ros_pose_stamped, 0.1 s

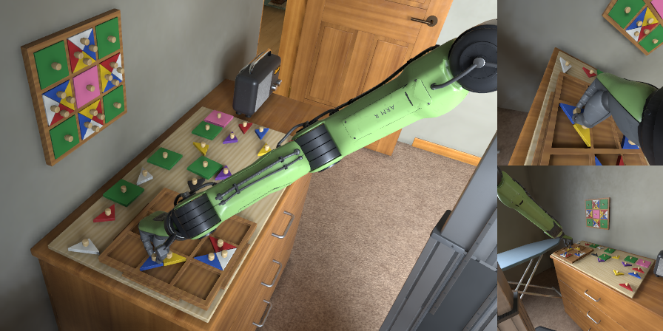R 397 -569 47, -1 -3 -100, -4 -100 3, 4, tips 15 33 124, 16 59 126, 6 44 72, -10 41 63. Base. Camera 800 -75 802, -65 -45 -61, -64 76 11
pose: {position: {x: 0.3970, y: -0.5692, z: 0.0468}, orientation: {x: 1.000, y: -0.020, z: -0.003, w: 0.013}}
gripper: {position: 0.0037}
thumb: {thumb_x: 0.0153, thumb_y: 0.0328, thumb_z: 0.1245}
index: {index_x: 0.0162, index_y: 0.0592, index_z: 0.1258}
middle: {middle_x: 0.0062, middle_y: 0.0438, middle_z: 0.0716}
ring: {ring_x: -0.0102, ring_y: 0.0410, ring_z: 0.0629}
base: {forward: 0.0000, left: 0.0000, turn_left: 0.000}

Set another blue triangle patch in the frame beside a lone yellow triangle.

pose: {position: {x: 0.3970, y: -0.5695, z: 0.0500}, orientation: {x: 1.000, y: -0.020, z: -0.003, w: 0.014}}
gripper: {position: 0.0081}
thumb: {thumb_x: 0.0152, thumb_y: 0.0292, thumb_z: 0.1244}
index: {index_x: 0.0162, index_y: 0.0632, index_z: 0.1258}
middle: {middle_x: 0.0061, middle_y: 0.0436, middle_z: 0.0722}
ring: {ring_x: -0.0102, ring_y: 0.0410, ring_z: 0.0628}
